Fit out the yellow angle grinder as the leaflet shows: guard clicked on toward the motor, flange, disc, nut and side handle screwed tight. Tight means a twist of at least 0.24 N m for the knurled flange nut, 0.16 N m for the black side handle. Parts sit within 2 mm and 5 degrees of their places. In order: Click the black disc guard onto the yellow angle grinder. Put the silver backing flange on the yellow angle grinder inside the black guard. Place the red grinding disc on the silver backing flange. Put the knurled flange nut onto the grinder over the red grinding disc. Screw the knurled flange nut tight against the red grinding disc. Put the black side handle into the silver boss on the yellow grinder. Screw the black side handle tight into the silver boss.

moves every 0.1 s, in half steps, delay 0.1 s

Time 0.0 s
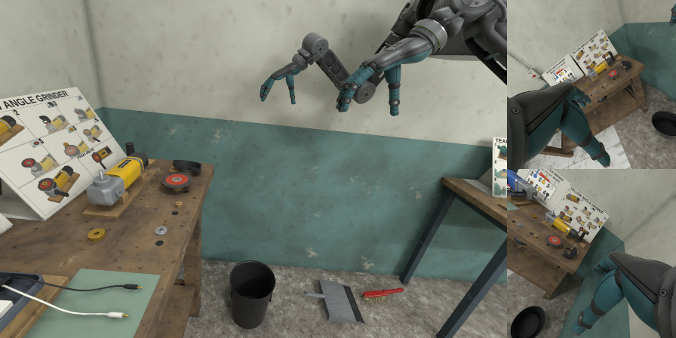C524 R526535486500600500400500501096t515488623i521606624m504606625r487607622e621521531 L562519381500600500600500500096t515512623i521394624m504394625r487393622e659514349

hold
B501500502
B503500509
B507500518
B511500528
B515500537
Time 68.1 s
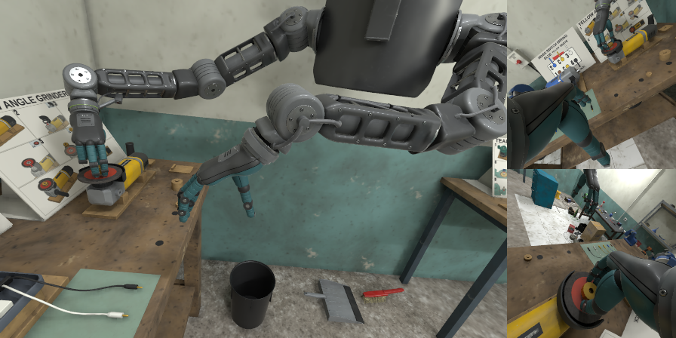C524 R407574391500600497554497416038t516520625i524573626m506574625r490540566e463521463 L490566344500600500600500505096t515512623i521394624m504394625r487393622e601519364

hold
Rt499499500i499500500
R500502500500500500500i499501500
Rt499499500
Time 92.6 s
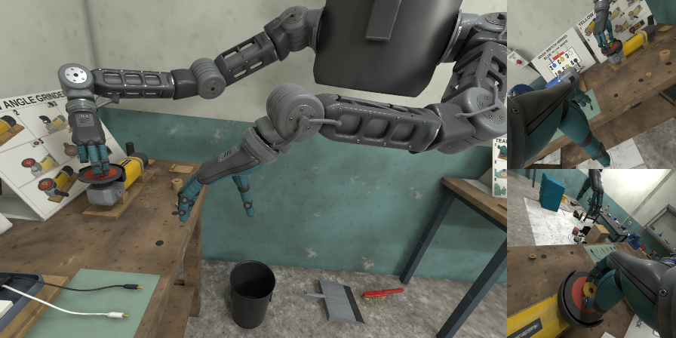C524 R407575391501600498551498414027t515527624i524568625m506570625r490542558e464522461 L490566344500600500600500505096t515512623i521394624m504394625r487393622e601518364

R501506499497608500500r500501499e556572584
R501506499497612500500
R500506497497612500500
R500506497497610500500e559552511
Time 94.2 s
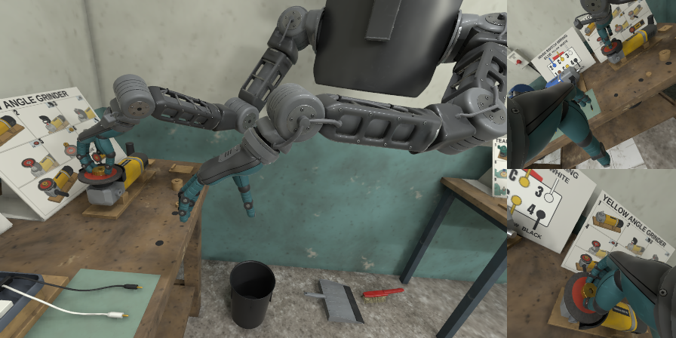C524 R407575390496600501402496521027t513526624i524568625m506570625r490543556e492546453 L490566344500600500600500505096t515512623i521394624m504394625r487393622e601519364

R497504503501530501500
R497504503501536501500
R497504503501534501500
R497504503501524501500t508537484
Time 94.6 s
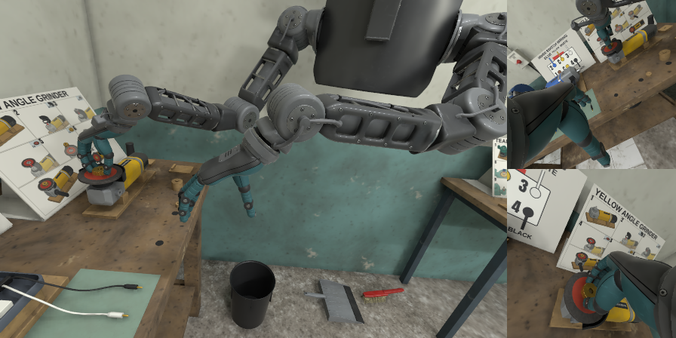C524 R407575390496600501407496536027t513526624i524568625m506570625r490543556e492544448 L490566344500600500600500505096t515512623i521394624m504394625r487393622e601519364

hold
hold
hold
hold
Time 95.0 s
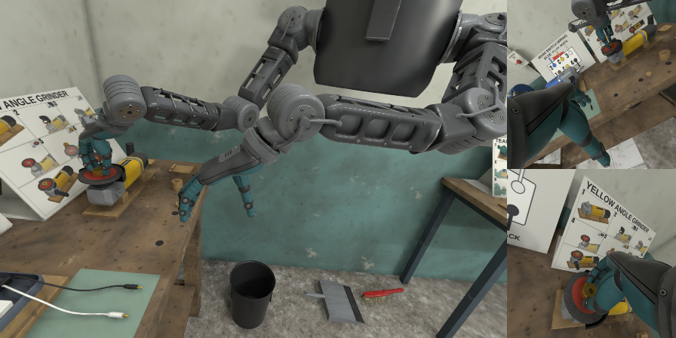C524 R407575390497600502411496545027t514526624i524568625m506570625r490543556e492543445 L490566344500600500600500505096t515512623i521394624m504394625r487393622e601519364

R497504503500516503500
R497504503499532501500
R497504503500542500500
R497504503501540501500
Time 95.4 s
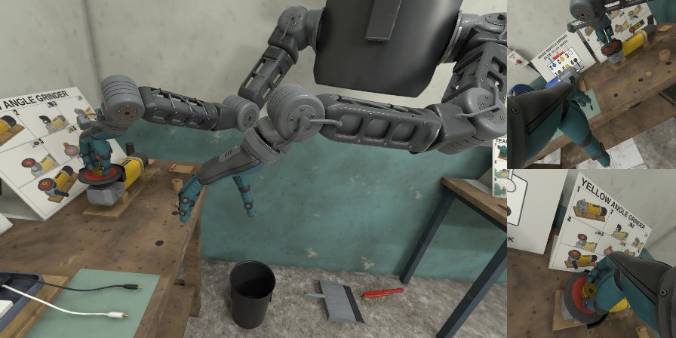C524 R407575390497600502415496553027t514526624i524568625m506570625r490543556e492542442 L490566344500600500600500505096t515512623i521394624m504394625r487393622e601519364

R497504503501526501500
hold
hold
R497504503501516501500
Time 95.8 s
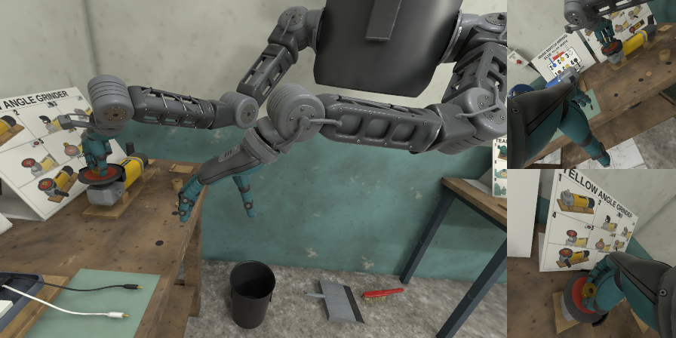C524 R407575390497600502426496568027t514526624i524568625m506570625r490543556e491538437 L490566344500600500600500505096t515512623i521394624m504394625r487393622e601519364

R497504503501532501500
R497504503501540501500
R497504503501536501500
R498504504501524501500
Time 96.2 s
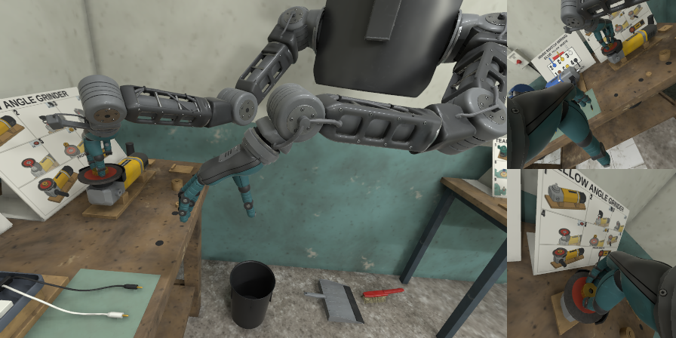C524 R407575390497600503439496579027t514526624i524568625m506570625r490543556e489534433 L490566344500600500600500505096t515512623i521394624m504394625r487393622e601519364

Rt509537484m499483493
hold
hold
hold
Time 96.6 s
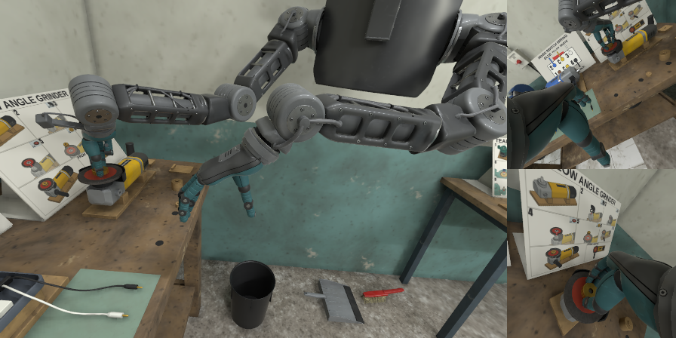C524 R407575390497600503447496585027t515526624i524568625m505569625r490543556e488532430 L490566344500600500600500505096t515512623i521394624m504394625r487393622e601519364

R499504501
hold
R497504503500510500500
R497504503500524500500
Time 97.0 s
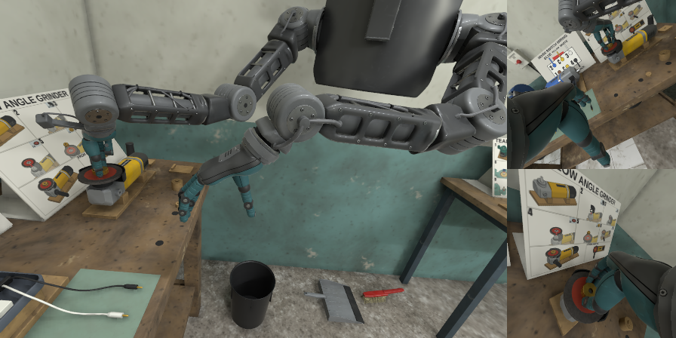C524 R407575390497600503447496585027t516526624i524568625m505569625r490543556e488532430 L490566344500600500600500505096t515512623i521394624m504394625r487393622e601519364

R497504503501536501500
R497504503501540501500
R497504503501532501500t505537484i497480493m501484493
R497504503503518500500
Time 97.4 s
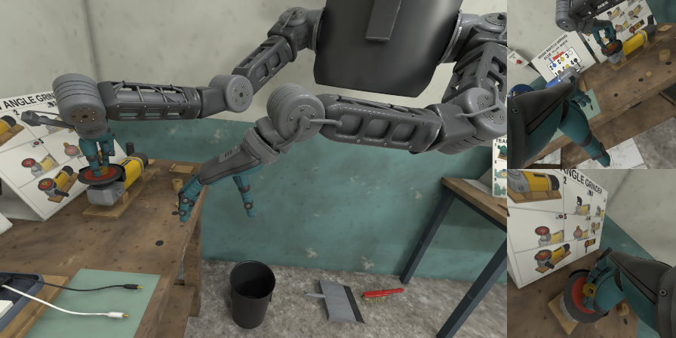C524 R407575390498600503468497595027t516526624i524568625m505569625r490543556e485525426 L490566344500600500600500505096t515512623i521394624m504394625r487393622e601519364

hold
hold
hold
R498504504501506501500
R498504504501512501500
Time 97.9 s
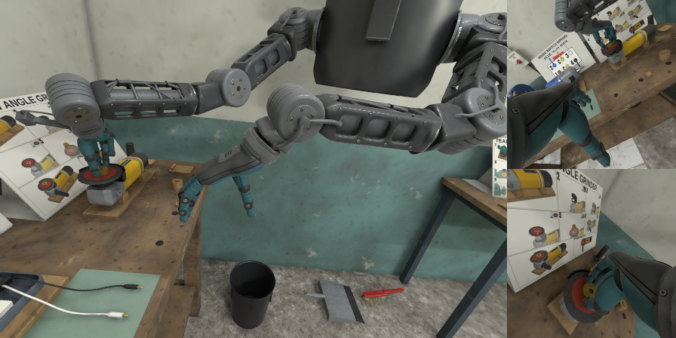C524 R407575390498600503472496596027t515526624i523568625m506570625r490543556e483521424 L490566344500600500600500505096t515512623i521394624m504394625r487393622e601519364

R497504503501516501500
R497504503501516499500
hold
hold
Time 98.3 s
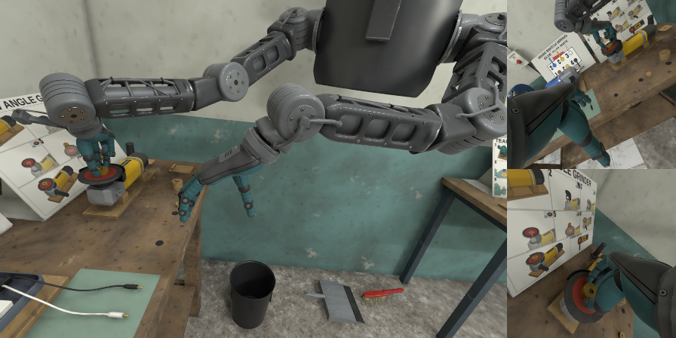C524 R406575390499600503480497598027t513527624i523568625m506570625r490543556e481517422 L490566344500600500600500505096t515512623i521394624m504394625r487393622e601519364

R500504503501502501500
hold
Rt509537484m499482493
Rt505520494i499490497m500491497
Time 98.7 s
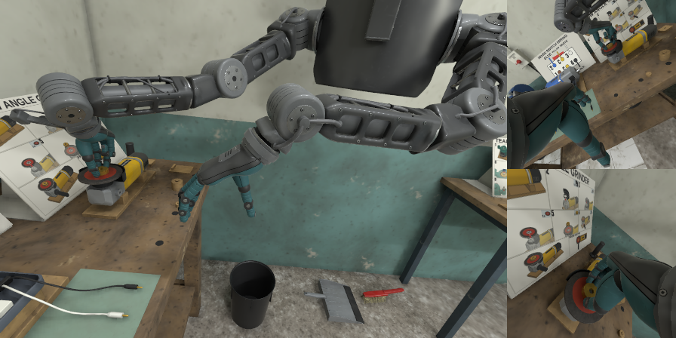C524 R406575390499600503482497598027t513527624i523568625m506570625r490543556e481516422 L490566344500600500600500505096t515512623i521394624m504394625r487393622e601519364

R500502503501500501500t499500500i500499500m501500500
R499502501501488501500t500498500i500502500m501502500
R499500501503466500500t500496500i500504500m500504500
R501500501501442499500t501493500i500506500m500506500r500499502
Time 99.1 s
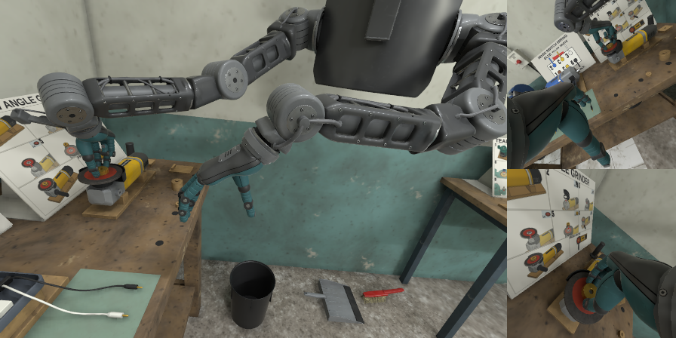C524 R406575390498600503479497598031t513524624i524569625m506572625r490543556e481517423 L490566344500600500600500505096t515512623i521394624m504394625r487393622e601519364

R504500502501420499500t502494500i500504500r500499505
R504500502501406501500m500499500r500499505
R506500500501402501500t502498500r500499506e532584596
R504502502500402500500t501500500r500499505
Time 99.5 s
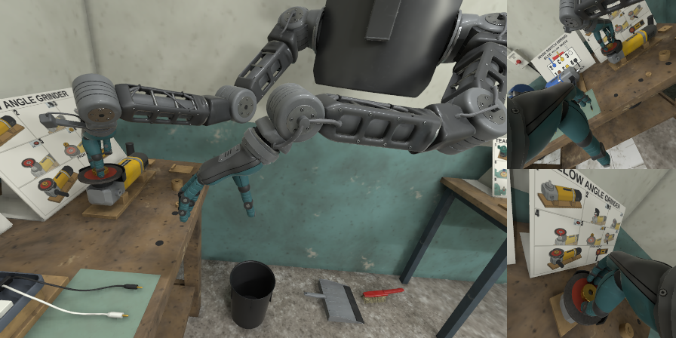C524 R406574390497600503434496575042t515518624i524574625m506577625r490542560e490535434 L490566344500600500600500505096t515512623i521394624m504394625r487393622e601519364

R501500501500402500500r500499504
R501500501500410500500
R500500503500424500500t500501500
R499500501500448500500t500502501
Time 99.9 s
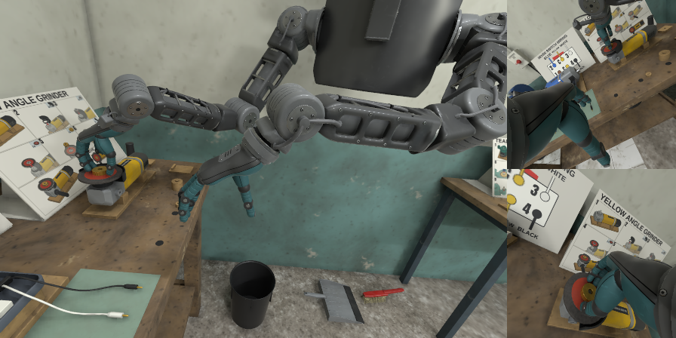C524 R407574390496600501402496518041t516518624i524574625m506574625r490540566e493546453 L490566344500600500600500505096t515512623i521394624m504394625r487393622e601519364

hold
R499500499499494501500
Rt499501500
Rt499501500
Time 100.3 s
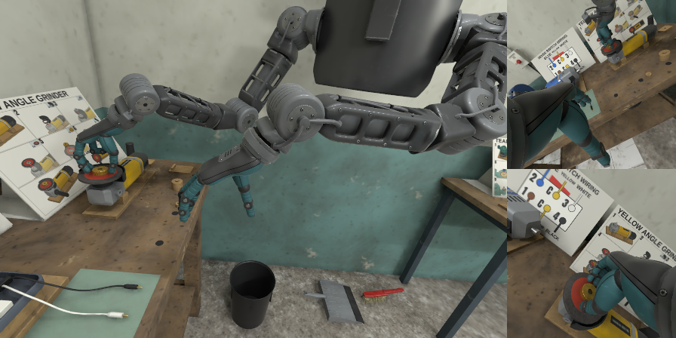C524 R407574390495600500400495494040t516519625i524574625m506574625r490540566e492548459 L490566344500600500600500505096t515512623i521394624m504394625r487393622e601519364

R499502501
hold
R499504501t499501499
Rt499502499
R500504503
R500504503500500500500
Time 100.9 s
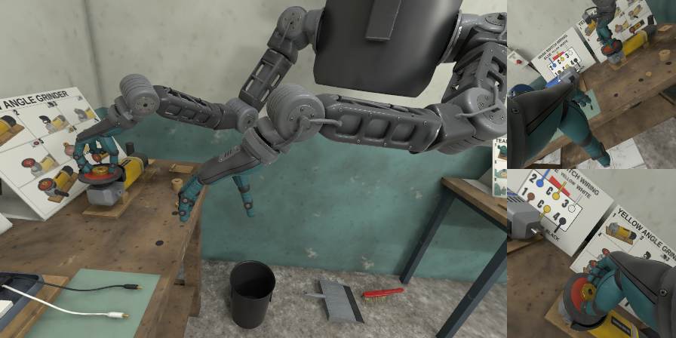C524 R407574390495600500400495494040t515519624i524574625m506574625r490540566e492548459 L490566344500600500600500505096t515512623i521394624m504394625r487393622e601519364

hold
hold
R499506501t500505500i500495500m500496500
R499510501
R499510501500502500500i500495500m500496500
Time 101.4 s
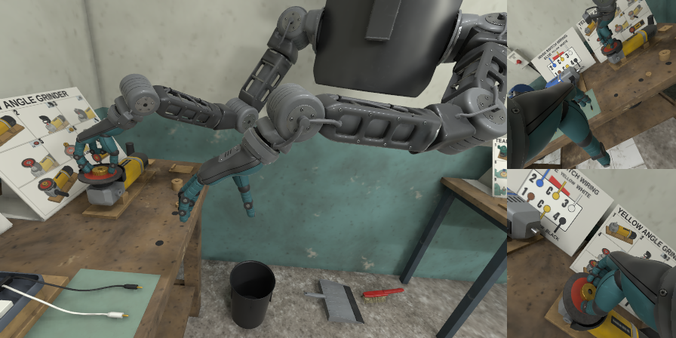C524 R407574390495600500400495494038t515520624i524573625m506573625r490540566e492548460 L490566344500600500600500505096t515512623i521394624m504394625r487393622e601519364

Ri500495500m500496500
Rt500506500i500495500m500496500
R500510503501506501500t500501500i500498500m500498500
R501510501501524501500t501511498i499496499m500497499r500500499
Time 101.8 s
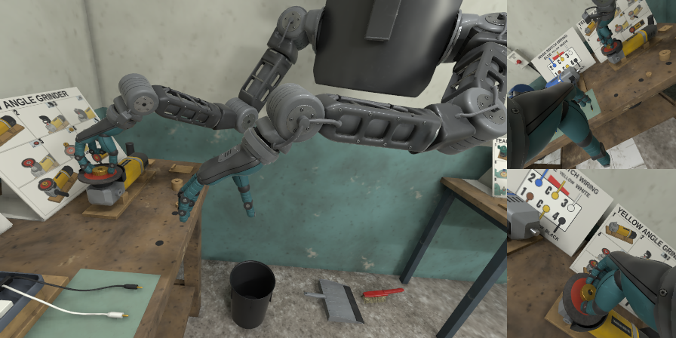C524 R407574390496600499400496495034t515519625i524567626m506568625r490540566e492547459 L490566344500600500600500505096t515512623i521394624m504394625r487393622e601519364

R501510501501544501500t502525494i498490497m500491497r500500497
R503510500500558500500t504538487i498484494m499485493
R501508501501558501500t506538485i498482493m499483492r500500497
R501508501501540501500t507538486i497481493m499481492r500500497
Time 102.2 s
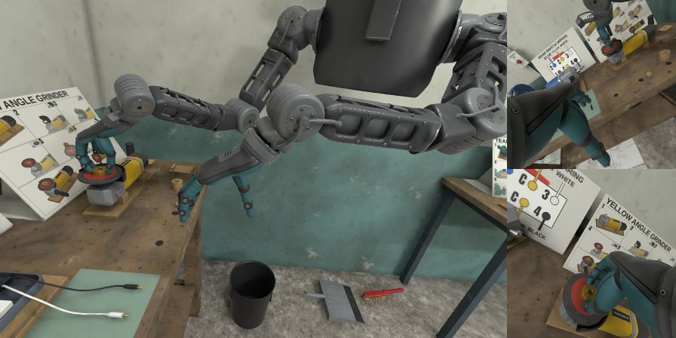C524 R406575390496600500402496520028t512523624i524565625m506567625r490540563e493546452 L490566344500600500600500505096t515512623i521394624m504394625r487393622e601519364

hold
Rt510537486r500500497
Rt510538485
Rr500501497
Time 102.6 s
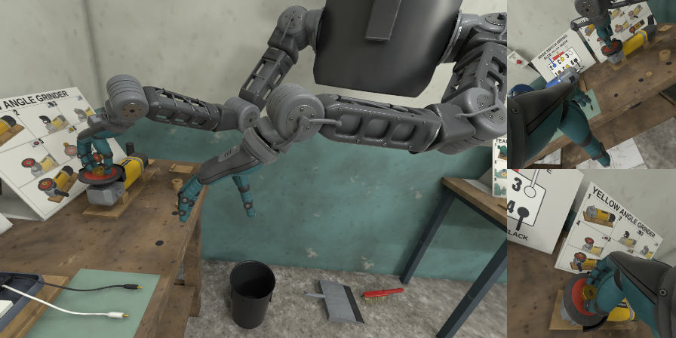C524 R406575390496600501407496536027t510523624i523565625m506567625r490540560e493544447 L490566344500600500600500505096t515512623i521394624m504394625r487393622e601519364

hold
R501508501501504501500
R501508501501510501500t510538485r500501499
R501508501500514500500
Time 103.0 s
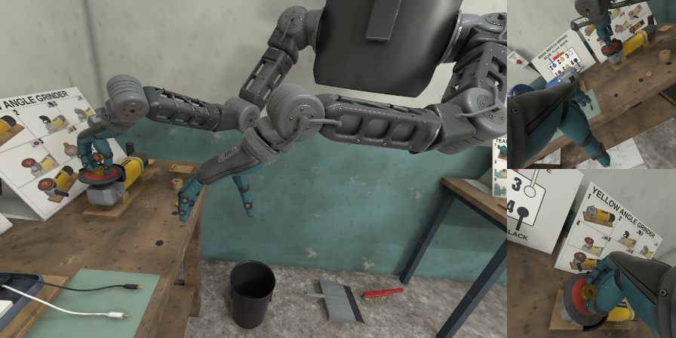C524 R406575390496600501407496537027t511524624i523565625m506567625r490541557e493544447 L490566344500600500600500505096t515512623i521394624m504394625r487393622e601519364

R501508501500514500500
R501508501501512501500
hold
Rr500501499
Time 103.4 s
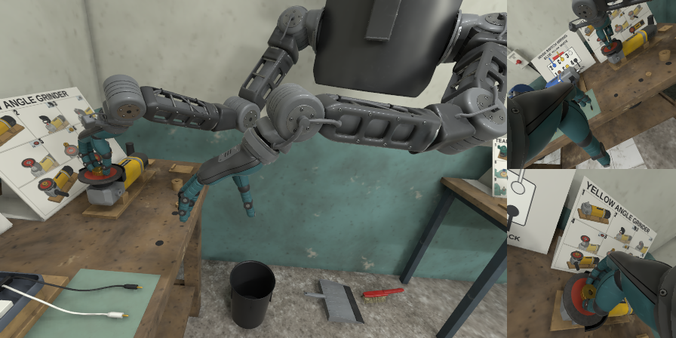C524 R406575390496600502411496545028t513523624i523565625m506566625r490542556e493543444 L490566344500600500600500505096t515512623i521394624m504394625r487393622e601519364

hold
hold
R501508501500514500500
R501508501500530500500
R500508500501538501500
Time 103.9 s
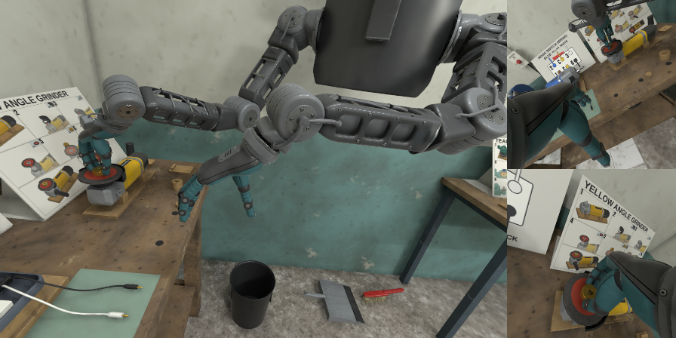C524 R406575391496600502412496548028t514523624i523565625m506566625r490543556e493543443 L490566344500600500600500505096t515512623i521394624m504394625r487393622e601519364

R501506499501536501500
R501506499501524501500
hold
hold
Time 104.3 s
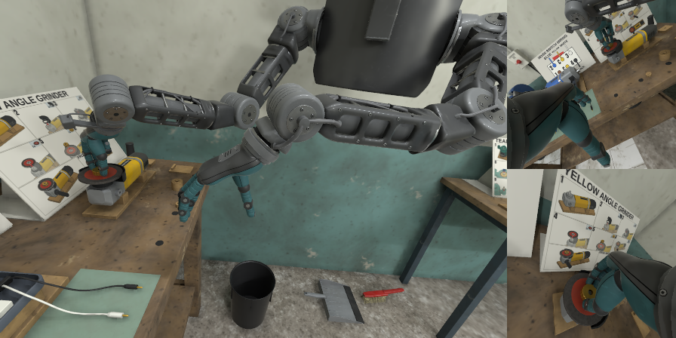C524 R406575391497600502425496566028t513523624i523565625m506567625r490543556e492539437 L490566344500600500600500505096t515512623i521394624m504394625r487393622e601519364

R500508500500514500500
R500508500500530500500
R501506499501538501500
R501506499501536501500
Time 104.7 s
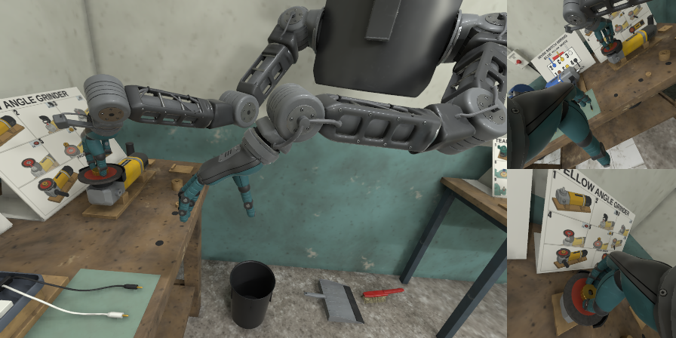C524 R406575391497600502432497573027t513523624i523565625m506567625r490543556e491536434 L490566344500600500600500505096t515512623i521394624m504394625r487393622e601519364

R501506499501524501500
hold
hold
R500506500500516500500
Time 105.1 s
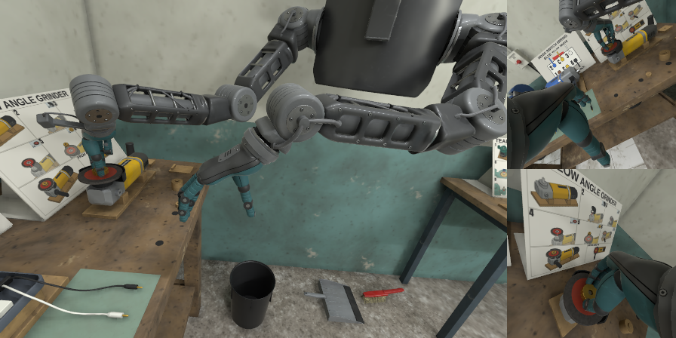C524 R406575391497600503445496584027t513524624i523565625m506567625r490543556e489532430 L490566344500600500600500505096t515512623i521394624m504394625r487393622e601519364

R499506499500530500500
R499506499501538501500
R499506499501536501500
R499506499500526500500
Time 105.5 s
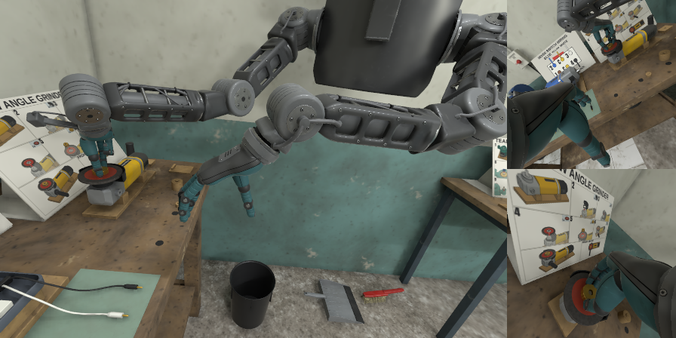C524 R406575391498600503459496591027t512524624i523565625m505567625r490543556e486527426 L490566344500600500600500505096t515512623i521394624m504394625r487393622e601519364

hold
R501506499
R501506499501500501500
hold
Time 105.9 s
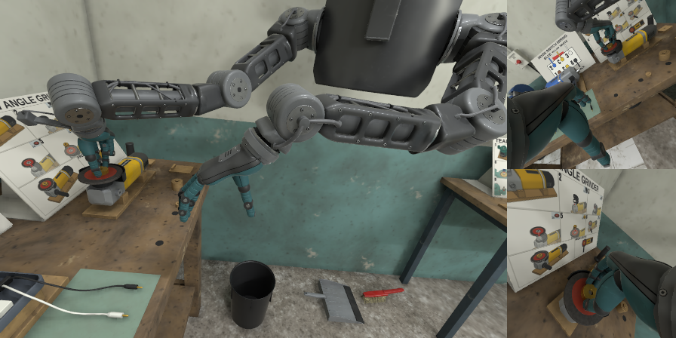C524 R406575391499600503470496595027t513524624i523565625m505567625r490543556e484522424 L490566344500600500600500505096t515512623i521394624m504394625r487393622e601519364

Rt505520495i499490497m500490496
R499506499t499500500i500499500m500499500
R499504499500484500500t500498500i500502500m500502500
R501502499500458500500t500496500i500504500m500504500
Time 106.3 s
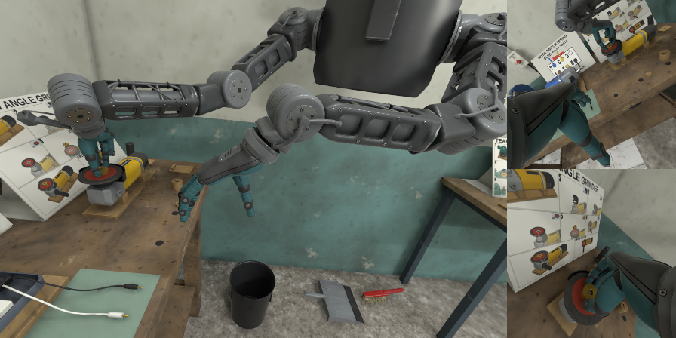C524 R406575391498600504469496595030t512523624i523567625m505568625r490543556e484522424 L490566344500600500600500505096t515512623i521394624m504394625r487393622e601519364

R503502500501428501500t502495500i500506500m500505500r500499502
R504504502501402501500t502496500i500506500m501505500r500498506e538596588
R504504502503386500500t502497501m501502500r500497507
R506504503503378500500r500498506
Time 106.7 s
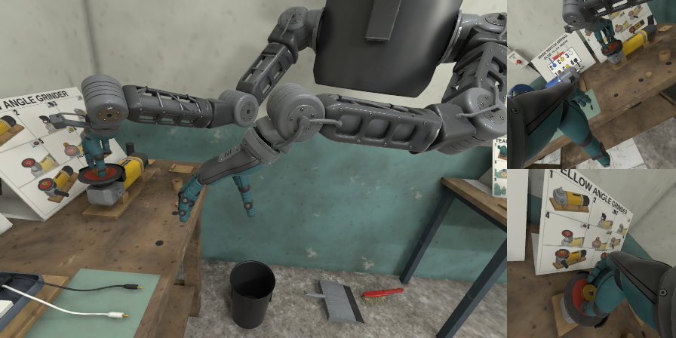C524 R406575390496600502425496566040t515519624i523573625m506574625r490541560e491536434 L490566344500600500600500505096t515512623i521394624m504394625r487393622e601519364

R504504502503384500500t499499501r500499504
R504506504500402500500r500500503e496530602
R503506503500430500500t497500500
R503506503500464500500
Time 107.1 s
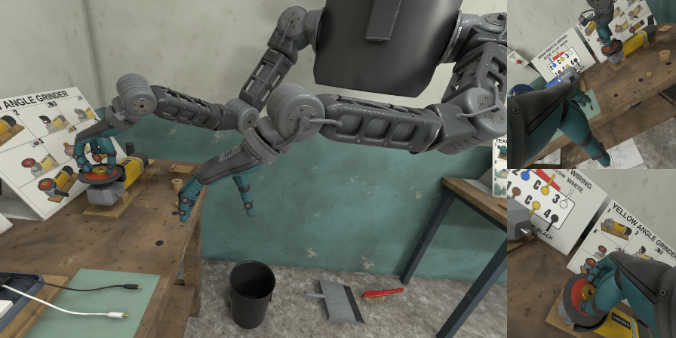C524 R406574390496600500400496499040t518519625i523574625m506574625r490540565e493547456 L490566344500600500600500505096t515512623i521394624m504394625r487393622e601519364

Rt496500500
hold
Rt496499500
Rt497504500i500496500m500495500
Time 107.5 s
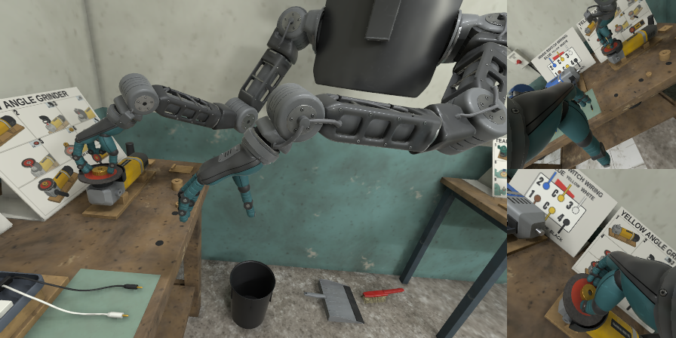C524 R407574390496600500401496489039t516520624i523574625m506574625r490540566e492548460 L490566344500600500600500505096t515512623i521394624m504394625r487393622e601519364

R501508504t499504500
R500510503t500505500i500496500m500495500
Rt500505500i500496500m500495500
R500512503501502501500t499506500i500496500m500495500
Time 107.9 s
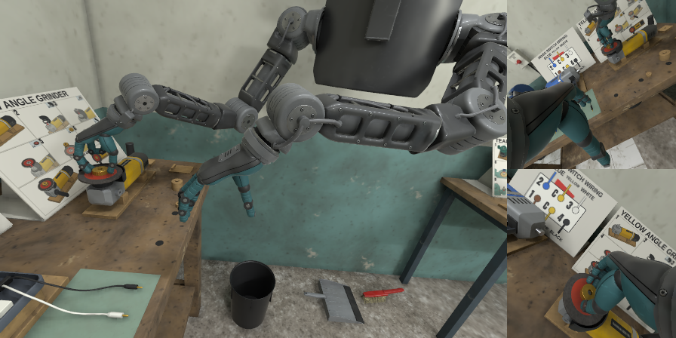C524 R407574390496600500401496489034t515520625i523570625m506569625r490540566e492548460 L490566344500600500600500505096t515512623i521394624m504394625r487393622e601519364

Rt500502499i500496500m500500499
R503512503501504501500i500496500m500501499
R503512503500522500500t500508499i500498500m500496499
R503510503500544500500t501523495i499492498m499489497r500500498
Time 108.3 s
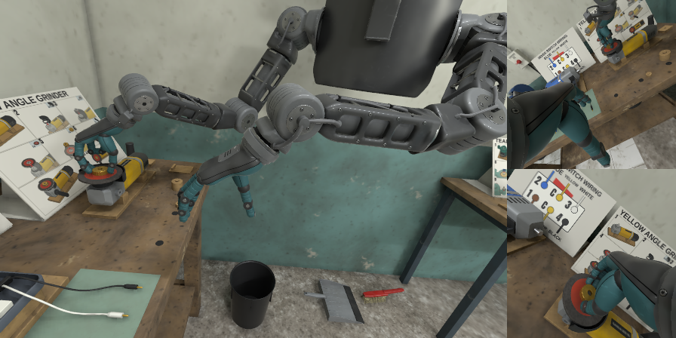C524 R406574390496600500400496492033t515519624i524566626m506568625r490540566e492548460 L490566344500600500600500505096t515512623i521394624m504394625r487393622e601519364

R503510500500558500500t503537488i498485494m499483493r500500497
R503510500501558501500t506541484i497481493m499480491r500500497
R501508501501540501500r500500497
R501508501501520501500t509539485r500500497
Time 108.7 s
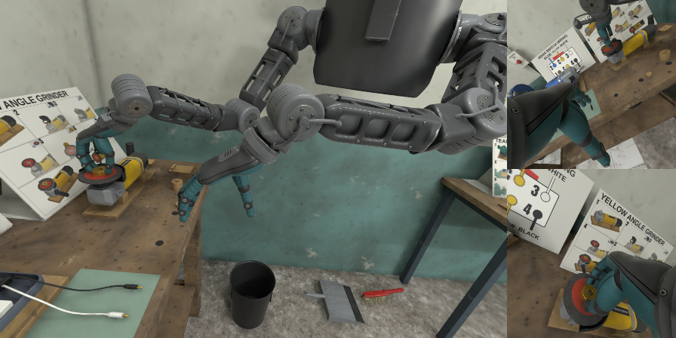C524 R406575390496600501404496528027t511523624i523565625m506567625r490540563e493546450 L490566344500600500600500505096t515512623i521394624m504394625r487393622e601519364

R503508503501506501500t510539485m499479491
Rr500501497
hold
hold
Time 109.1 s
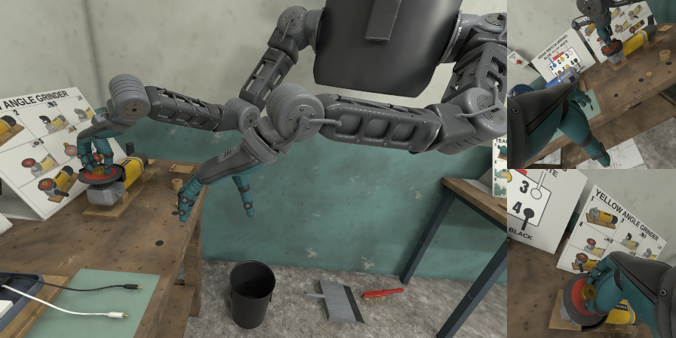C524 R406575390496600501405496532027t513523624i523566625m504566625r490541559e493545448 L490566344500600500600500505096t515512623i521394624m504394625r487393622e601519364

Rr500501498
R501508501501506501500
R501508501501514501500
R501508501501524501500i498481493m501481491r500501499
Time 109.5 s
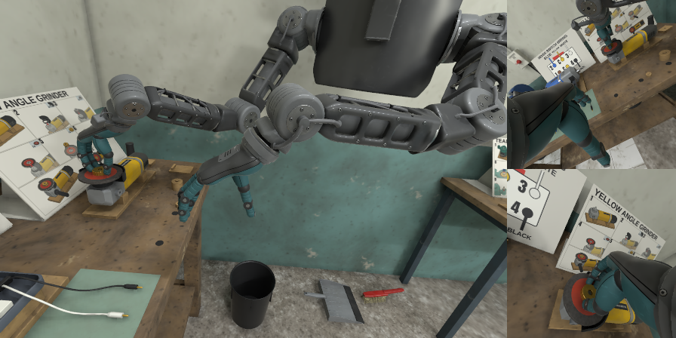C524 R406575390496600501406496534027t513523624i523566625m504566625r490542557e493545448 L490566344500600500600500505096t515512623i521394624m504394625r487393622e601519364

R501508501500528500500
R501508501501524501500
hold
hold
